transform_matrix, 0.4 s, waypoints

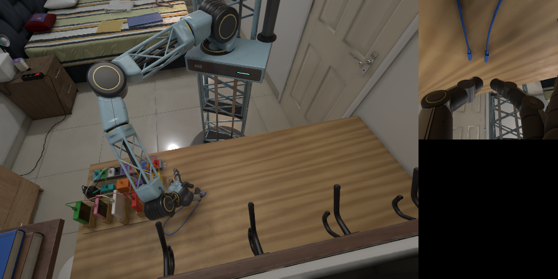R 582 25 91, -63 14 -76, -26 -96 4, 11, tips 0 -21 175, 30 119 162, 0 13 176, -30 120 161. Camera 904 253 1016, -54 -21 -81, -31 95 -4
matrix: 0.732 -0.263 -0.629 0.582 -0.227 -0.964 0.139 0.025 -0.643 0.041 -0.765 0.091; gripper: 0.011; thumb: 0.000 -0.021 0.175; index: 0.030 0.119 0.162; middle: 0.000 0.013 0.176; ring: -0.030 0.120 0.161

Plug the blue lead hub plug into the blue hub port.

matrix: 0.724 -0.293 -0.625 0.572 -0.250 -0.955 0.159 0.029 -0.643 0.041 -0.765 0.022; gripper: 0.017; thumb: 0.000 -0.021 0.176; index: 0.030 0.125 0.157; middle: 0.000 0.019 0.178; ring: -0.030 0.121 0.159
